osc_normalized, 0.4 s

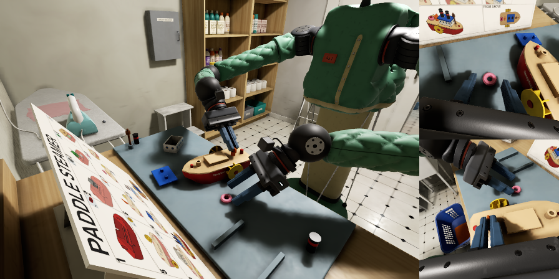R 856 59 984, 13 77 -63, 98 -17 -1, 6. L 950 173 939, 67 -40 -63, -51 -86 1, 48. Camera 1235 442 1300, -53 -70 -48, -80 60 1

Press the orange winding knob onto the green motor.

[-0.005, -0.004, 0.020, 0.000, 0.000, -0.001, 0.64, 0.090, -0.053, -0.081, 0.000, 0.000, -0.001, 0.12]
